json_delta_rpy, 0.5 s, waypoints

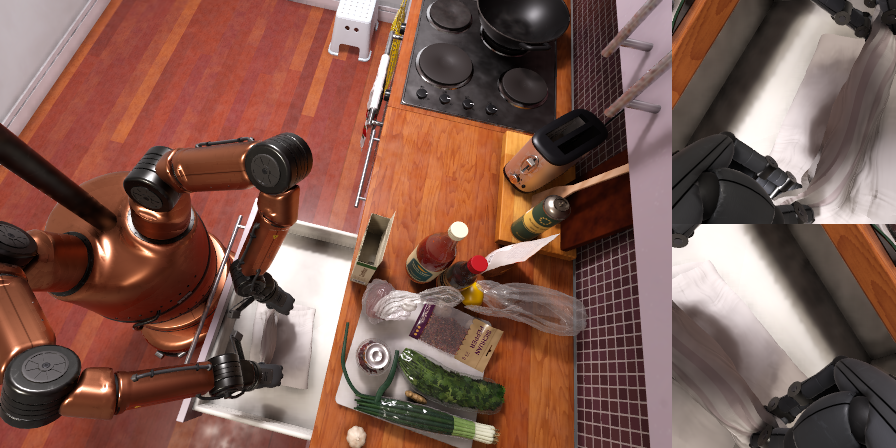R 482 162 792, -13 -18 -98, 57 79 -22, 5, tips 14 24 106, 20 42 105, 7 41 106, -11 38 103. L 352 261 795, -19 -13 -97, -79 -57 23, 4, tips 12 -27 105, 17 -44 106, 4 -43 105, -11 -38 102. Camera 549 261 1833, -29 24 -93, 52 85 6

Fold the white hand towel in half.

{"right": {"position": {"x": -19.0, "y": -18.8, "z": -19.9}, "rotation": {"roll": -5.2, "pitch": 3.7, "yaw": -0.2}, "grip": 0.00, "thumb": {"thumb_x": 0.7, "thumb_y": 28.9, "thumb_z": -10.6}, "index": {"index_x": -4.7, "index_y": -13.6, "index_z": -5.8}, "middle": {"middle_x": -2.3, "middle_y": -9.2, "middle_z": -4.9}, "ring": {"ring_x": 0.0, "ring_y": -0.1, "ring_z": 0.0}}, "left": {"position": {"x": -17.6, "y": -17.8, "z": -20.8}, "rotation": {"roll": -3.7, "pitch": 5.1, "yaw": -0.1}, "grip": 0.00, "thumb": {"thumb_x": 2.4, "thumb_y": -23.3, "thumb_z": -9.0}, "index": {"index_x": 0.1, "index_y": 12.3, "index_z": -5.1}, "middle": {"middle_x": 0.2, "middle_y": 6.8, "middle_z": -3.5}, "ring": {"ring_x": 0.1, "ring_y": -0.1, "ring_z": 0.2}}}
